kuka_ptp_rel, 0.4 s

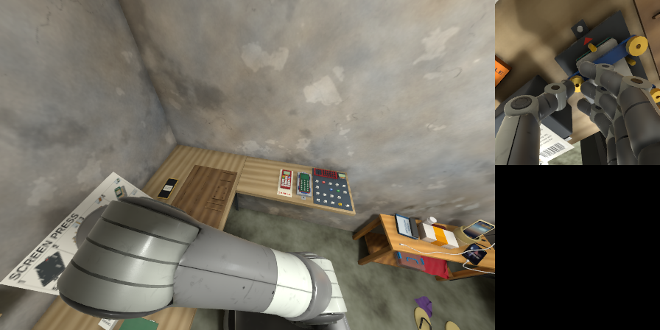R joints -89 39 -23 105 3 49 99, 246 493 79, 4 -6 -100, 59 -80 7, 7, tips 0 -16 176, 30 11 178, 0 14 179, -30 11 178. Torso joints 763. Base. Camera 19 153 831, 67 -3 -74, -5 -100 0

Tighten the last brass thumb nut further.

PTP_REL {A1 -1.21, A2 0.72, A3 -1.97, A4 -0.60, A5 1.78, A6 1.61, A7 6.16}
GRIP(0.0)
SET_thumb({thumb_x 0.0, thumb_y 10.5, thumb_z -6.1})
SET_index({index_x 0.0, index_y -5.9, index_z -2.9})
SET_middle({middle_x 0.0, middle_y -7.5, middle_z -3.4})
SET_ring({ring_x 0.0, ring_y -5.3, ring_z -2.9})
